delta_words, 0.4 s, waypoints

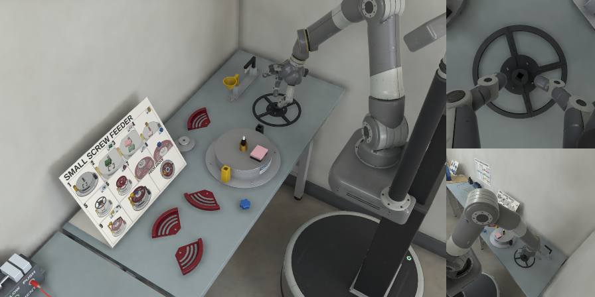R 223 1350 1514, -30 95 -7, -20 0 98, 42, tips 0 -34 176, 30 125 157, 0 32 178, -30 124 157. Base. Camera 1415, 0 74 68, 100 0 0

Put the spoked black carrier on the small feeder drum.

R down 34 tipaway 0 open 1t500500500i500500500m500500500r500500501 B500500500
